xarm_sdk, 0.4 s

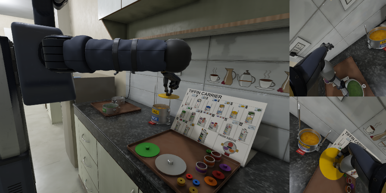R 594 -193 257, -1 0 -100, 100 0 -1, 4, tips 15 32 124, 16 58 126, 7 45 63, -10 43 56, -22 42 51. L 567 252 317, 4 0 -100, -100 3 -4, 96, tips 15 36 106, 21 -130 107, 4 -131 108, -12 -131 104, -31 -125 83. Base. Camera -25 -742 426, 61 76 -23, 78 -62 4
right.set_servo_cartesian([593.9, -192.9, 257.1, -179.4, 0.0, 90.2])
right.set_gripper_position(35)
right.move_thumb(15.0, 32.5, 124.2)
right.move_index(16.0, 58.2, 125.6)
right.move_middle(6.5, 44.7, 62.8)
right.move_ring(-10.4, 43.0, 55.9)
right.move_little(-22.0, 41.9, 51.0)
left.set_servo_cartesian([566.7, 252.2, 317.5, -177.5, -0.1, -91.8])
left.set_gripper_position(850)
left.move_thumb(15.1, 36.2, 106.3)
left.move_index(20.8, -130.1, 107.1)
left.move_middle(4.4, -130.9, 107.7)
left.move_ring(-12.4, -130.8, 104.2)
left.move_little(-31.1, -124.8, 83.3)
base.move(0.0, 0.0, 0.0)

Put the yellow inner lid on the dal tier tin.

right.set_servo_cartesian([638.4, -112.9, 303.1, -179.6, -0.1, 95.8])
right.set_gripper_position(0)
right.move_thumb(19.0, 62.0, 111.7)
right.move_index(21.4, 29.7, 111.5)
right.move_middle(6.5, 44.8, 63.3)
right.move_ring(-10.1, 42.5, 56.0)
right.move_little(-21.4, 41.5, 51.0)
left.set_servo_cartesian([566.6, 252.2, 317.4, -177.5, -0.1, -91.8])
left.move_thumb(15.3, 36.1, 106.4)
left.move_index(20.7, -130.0, 107.2)
left.move_middle(4.5, -130.9, 107.7)
left.move_ring(-12.4, -131.2, 104.0)
base.move(-0.1, 0.0, 0.0)
